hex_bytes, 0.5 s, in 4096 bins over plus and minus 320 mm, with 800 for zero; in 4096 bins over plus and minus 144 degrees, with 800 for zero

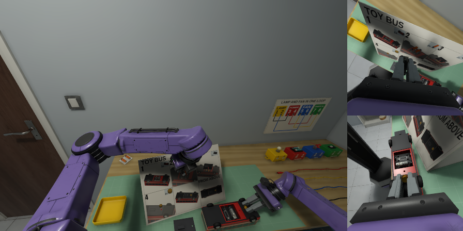R 336 634 306, -74 66 -10, -14 0 99, 16. L 28 424 349, -15 93 35, 90 -2 43, 13. Base. Camera 720, 0 47 88, 100 0 0

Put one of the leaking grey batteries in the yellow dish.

800800800800800800FFAAB75A988283F7FE768FFF800800800
